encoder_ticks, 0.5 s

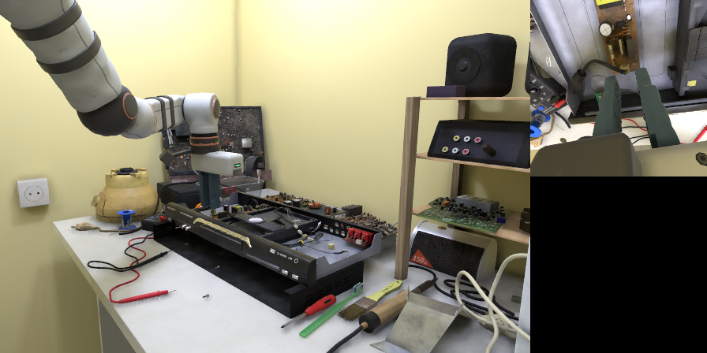R joints 31 7 63 5 -93 31, 496 -274 841, 3 -1 -100, -55 -83 -1, 20. Torso joints 847. Camera -353 -533 1070, 97 14 -19, 15 -99 0
2406,2122,2763,2103,994,2395,20,847

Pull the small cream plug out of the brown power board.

2418,2123,2725,2107,1007,2381,20,847
